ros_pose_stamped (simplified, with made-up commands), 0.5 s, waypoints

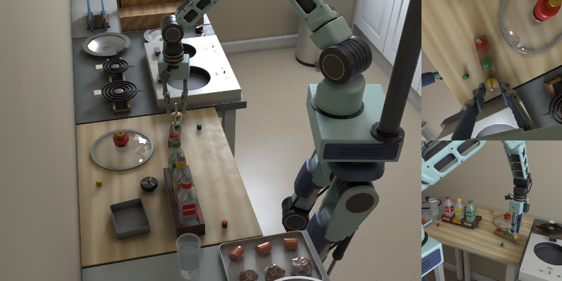R 513 -171 930, 0 1 -100, 100 0 0, 36. Base. Camera 378 1264 1972, 1 -77 -64, -100 -1 0
pose: {position: {x: 0.5125, y: -0.1712, z: 0.9297}, orientation: {x: -0.708, y: -0.707, z: -0.004, w: 0.003}}
gripper: {position: 0.0358}
base: {forward: 0.0000, left: 0.0000, turn_left: 0.000}

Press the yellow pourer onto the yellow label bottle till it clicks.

pose: {position: {x: 0.5119, y: -0.1712, z: 0.9254}, orientation: {x: -0.707, y: -0.707, z: -0.005, w: 0.002}}
base: {forward: -0.0002, left: 0.0003, turn_left: 0.000}
